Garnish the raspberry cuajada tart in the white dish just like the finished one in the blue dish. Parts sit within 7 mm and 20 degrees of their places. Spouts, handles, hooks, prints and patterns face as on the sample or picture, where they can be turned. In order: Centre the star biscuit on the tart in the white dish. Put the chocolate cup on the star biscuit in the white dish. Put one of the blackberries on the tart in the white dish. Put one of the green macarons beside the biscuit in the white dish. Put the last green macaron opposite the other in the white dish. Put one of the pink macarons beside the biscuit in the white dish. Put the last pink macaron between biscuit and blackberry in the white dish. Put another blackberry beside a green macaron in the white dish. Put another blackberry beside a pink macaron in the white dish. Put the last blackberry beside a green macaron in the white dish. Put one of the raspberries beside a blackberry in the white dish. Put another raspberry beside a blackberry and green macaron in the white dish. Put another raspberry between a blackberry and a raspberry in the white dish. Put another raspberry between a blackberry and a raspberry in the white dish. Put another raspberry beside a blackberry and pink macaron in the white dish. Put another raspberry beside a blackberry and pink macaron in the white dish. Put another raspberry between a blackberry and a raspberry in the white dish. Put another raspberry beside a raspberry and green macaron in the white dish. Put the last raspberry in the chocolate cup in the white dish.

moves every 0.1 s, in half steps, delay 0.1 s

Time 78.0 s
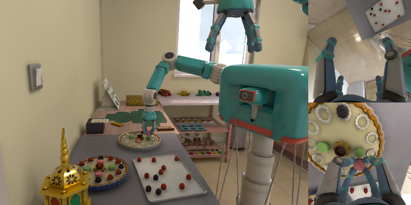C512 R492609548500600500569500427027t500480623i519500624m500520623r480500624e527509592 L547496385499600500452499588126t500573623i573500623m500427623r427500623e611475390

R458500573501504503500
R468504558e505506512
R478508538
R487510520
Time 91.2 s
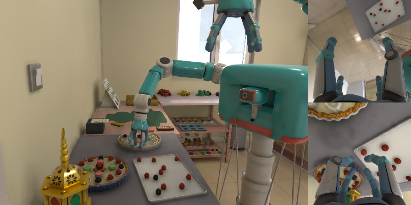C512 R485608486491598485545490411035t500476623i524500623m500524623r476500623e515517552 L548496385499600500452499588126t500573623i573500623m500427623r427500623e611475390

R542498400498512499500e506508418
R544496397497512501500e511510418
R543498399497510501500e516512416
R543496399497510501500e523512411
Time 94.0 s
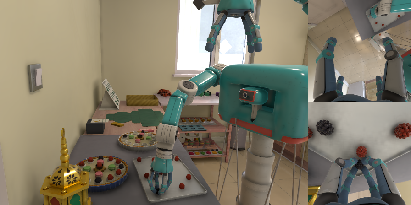C512 R506624429488598483531488406017t500484623i515500623m500514623r485500624e538543499 L547496385499600500452499588126t500573623i573500623m500427623r427500623e611475390

R501472503m500494498
R498458513e471454517
R493448528
R484448553500498500500
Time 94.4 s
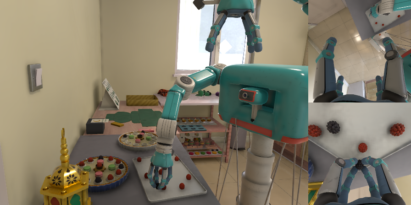C512 R505617432488598483531488406016t500484623i515500623m500514623r485500623e532534503 L547496385499600501452499588126t500573623i573500623m500427623r427500623e611475390

R479456577501496498500
R473468592503494499500
R472480598504492497500e457456579
R470488602504490497500
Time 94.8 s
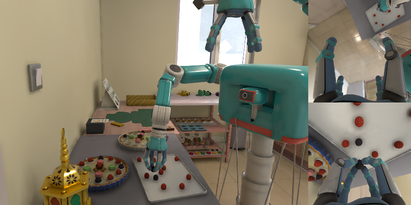C512 R500610450489598484534489407016t500484623i515500623m500514623r485500623e521523520 L547496385499600500452499588126t500573623i573500623m500427623r427500623e611475390

R469492603504490497500
R470496602504490497500i496500498m500493497
R470496602505490498500
R471496600505488498500e488486577
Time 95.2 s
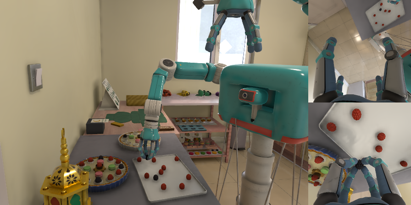C512 R493609473492599486541490409016t500484623i516500623m500514623r485500623e516519539 L547496385499600500452499588126t500573623i573500623m500427623r427500623e611475390

R470498602505488498500e492488577
R469498603504488497500e496492579
R469498603504490497500e500494579
R468496601504492500500e505492574
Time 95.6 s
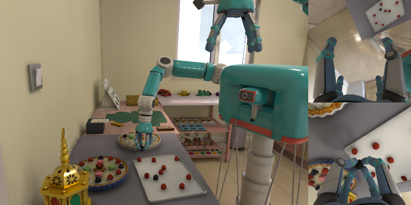C512 R487609495495599488549492413016t500484623i516500623m500514623r485500623e515516556 L547496385499600500452499588126t500573623i573500623m500427623r427500623e611475390

R470498602504492500500e506498571
R470496597503492499500e509498565
R472498594503494499500e513498563
R477500580e511500548
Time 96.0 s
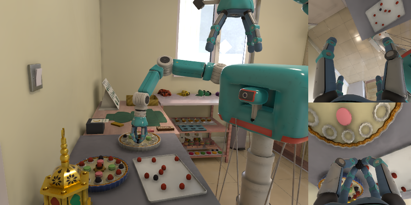C512 R481609517496599490553494416016t500484623i516500623m500514623r485500623e517516571 L547496385500600500452499588126t500573623i573500623m500427623r427500623e611475390

R481502562
R488508541
R493510526
R499506511
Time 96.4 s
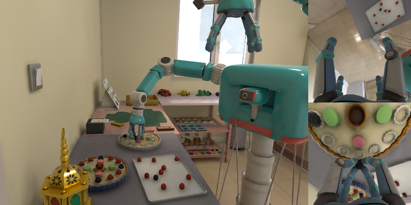C512 R478611527496599491553494416016t500484623i516500623m500514623r485500623e519517577 L547496385499600500452499588126t500573623i573500623m500427623r427500623e611475390

hold
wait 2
Rt500505498m501493497r505499498
R500506500
R501524498
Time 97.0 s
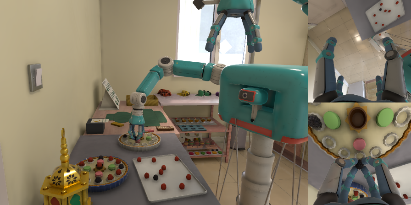C512 R478612527496599491553494416016t500484623i516500623m500514623r485500624e518517577 L548496385499600500452499588126t500573623i573500623m500427623r427500623e611475390

R503534499
R502528501
R502514501
R502504501
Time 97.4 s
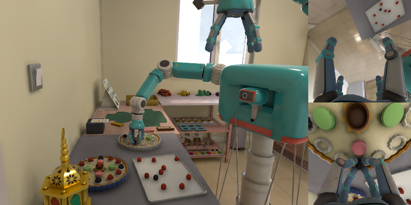C512 R478619527496599491553494416016t500485623i516500623m500514623r485500624e518521575 L547496385499600500452499588126t500573623i573500623m500427623r427500623e611475390

hold
hold
Rt500503498i497500499m501495497r504499498
R502496501t500501500i499500500m500498500r501500500
Rt500499500i501500500m500501500r499500500
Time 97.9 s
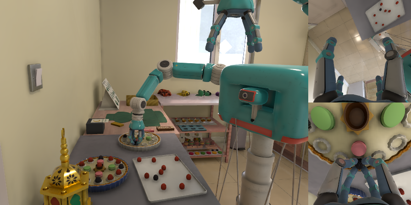C512 R478618527496599491553494416016t500484623i516500623m500514623r485500624e518521575 L548496385499600500452499588126t500573623i573500623m500427623r427500623e611475390

Rt500498500i502500500m500502500r498500500
R500492500t500497500i504500500m500503500r497500500
R500488500t500496500i505500500m500504500r496500500
R502480501t500493500i506500500m500509500r492500500
